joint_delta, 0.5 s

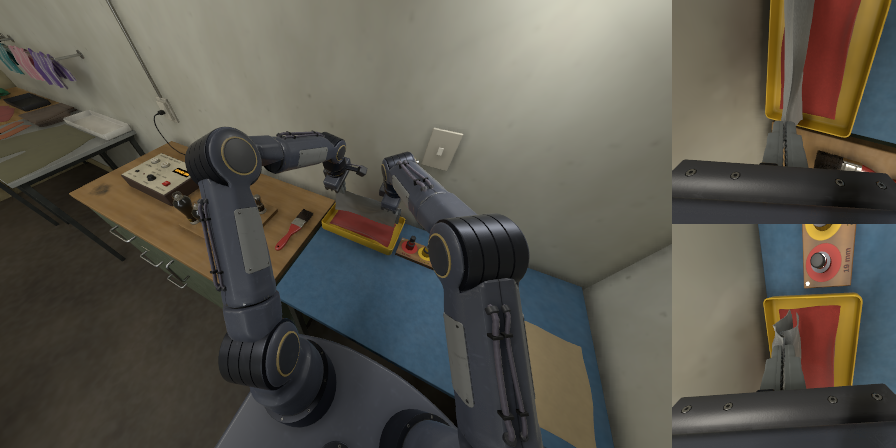R joints -46 65 -22 54 -10 57 128, 612 121 1002, 37 1 -93, -93 -1 -37, 2. L joints 17 33 16 80 -35 48 -80, 612 314 1004, 37 0 -93, -93 -1 -37, 2. Torso joints 528. Base. Camera 43 38 1539, 58 31 -76, 47 -88 0

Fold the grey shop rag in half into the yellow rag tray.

R456440498579504521519498 L510428508567521535495498 B500500500
